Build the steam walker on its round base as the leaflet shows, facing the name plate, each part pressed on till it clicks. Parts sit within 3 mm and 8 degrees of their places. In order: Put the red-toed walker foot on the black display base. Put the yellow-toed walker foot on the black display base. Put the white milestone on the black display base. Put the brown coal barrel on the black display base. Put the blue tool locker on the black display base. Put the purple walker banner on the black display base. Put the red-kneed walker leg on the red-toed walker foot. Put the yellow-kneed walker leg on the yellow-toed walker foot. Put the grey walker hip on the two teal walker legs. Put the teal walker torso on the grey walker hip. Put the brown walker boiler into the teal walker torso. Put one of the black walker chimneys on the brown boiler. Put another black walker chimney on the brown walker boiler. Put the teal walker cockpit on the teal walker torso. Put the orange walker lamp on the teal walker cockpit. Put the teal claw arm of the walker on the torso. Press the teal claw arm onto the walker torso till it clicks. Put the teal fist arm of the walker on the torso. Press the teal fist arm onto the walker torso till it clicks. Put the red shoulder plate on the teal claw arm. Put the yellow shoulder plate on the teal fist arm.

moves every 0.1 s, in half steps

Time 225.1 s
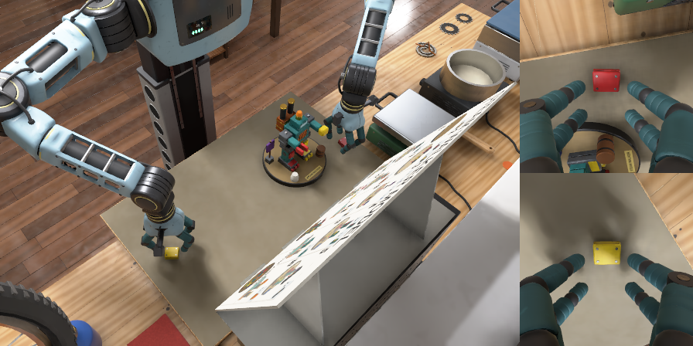C554 R449719356500600500400500496045t519470631i519530631m481530631r481470631e383634381 L558719435500600500554501416043t519530631i519470631m481470631r481530631e571632503

hold
hold
L499506504
L497512503
L497516503
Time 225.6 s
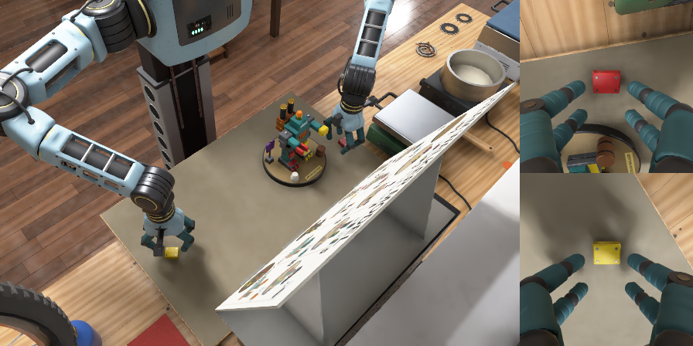C554 R449719356500600500400500496045t519470631i519530631m481530631r481470631e383634381 L558720435500600500554500416043t519530631i519470631m481470631r481530631e571633503

L500518502
L500514502
L500512502
hold
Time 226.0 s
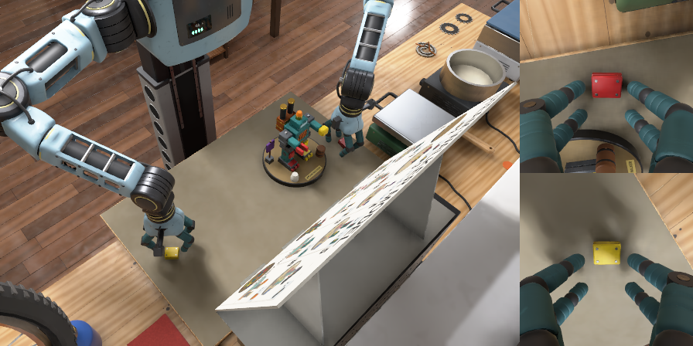C554 R449719356500600500400500496045t519470631i519530631m481530631r481470631e383634381 L558723435500600500554500416043t519530631i519470631m481470631r481530631e571634503

hold
hold
hold
L500500502t500489500i500512500m500512500r500488500
L500502502
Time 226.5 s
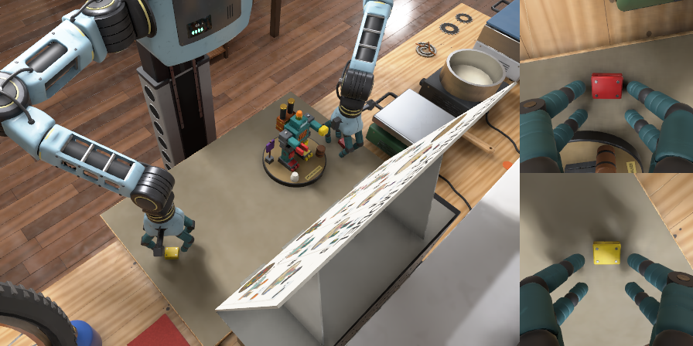C554 R449719356500600500400500496045t519470631i519530631m481530631r481470631e383634381 L558724435500600500554500416043t519529631i519470631m481470631r481530631e571634503

Lt500489500i500512500m500512500r500488500
L500502502t500496499i500506498m500506498r500494498
Lt500487495i500522491m500518492r500482492
Lt500478490i500536481m500530483r500470483
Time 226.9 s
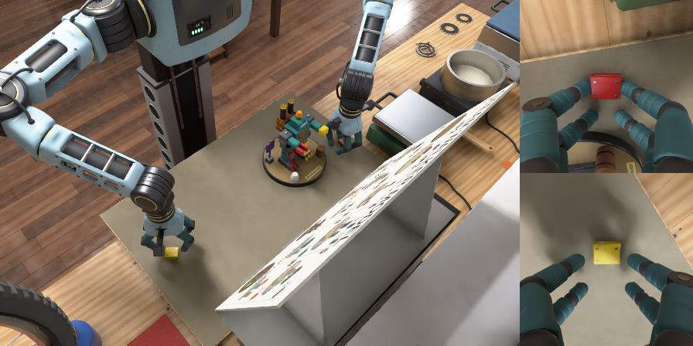C554 R449719356500600500400500496045t519470631i519530631m481530631r481470631e383634381 L558724435500600500554500416027t519521631i519478631m481486629r481514629e571635502

L500498502t500475487i500539477m500530481r500470481
L500494502t500473487i500541476m500522486r500478486
L500480502
L500460502t500474488
